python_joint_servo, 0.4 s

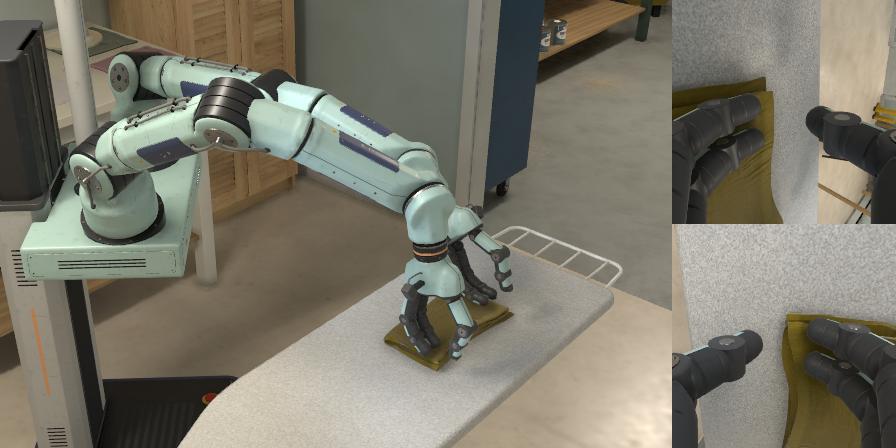R joints 35 44 21 78 146 -61 67, 673 -534 930, 14 -14 -98, -69 69 -20, 34, tips 0 -29 177, 15 28 178, -15 27 178. L joints -41 92 -25 29 18 32 150, 798 -373 942, 51 -52 -69, 49 -49 72, 34, tips 0 29 176, 15 -28 178, -15 -28 178. Torso joints 556. Camera 419 -1880 1950, 4 87 -49, 100 -5 0
right.servo_j([0.614, 0.761, 0.370, 1.362, 2.555, -1.062, 1.176])
right.gripper.move(0.034)
right.move_thumb(0.000, -0.029, 0.177)
right.move_index(0.015, 0.028, 0.178)
right.move_middle(-0.015, 0.027, 0.178)
left.servo_j([-0.714, 1.600, -0.431, 0.513, 0.320, 0.553, 2.618])
left.gripper.move(0.034)
left.move_thumb(0.000, 0.029, 0.176)
left.move_index(0.015, -0.028, 0.178)
left.move_middle(-0.015, -0.028, 0.178)
torso.move(0.556)

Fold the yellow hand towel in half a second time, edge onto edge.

right.servo_j([0.614, 0.760, 0.370, 1.363, 2.555, -1.061, 1.177])
right.move_index(0.015, 0.027, 0.178)
left.servo_j([-0.705, 1.584, -0.351, 0.575, 0.374, 0.385, 2.582])
left.gripper.move(0.057)
left.move_thumb(0.000, 0.042, 0.176)
left.move_index(0.015, -0.040, 0.178)
left.move_middle(-0.015, -0.040, 0.178)
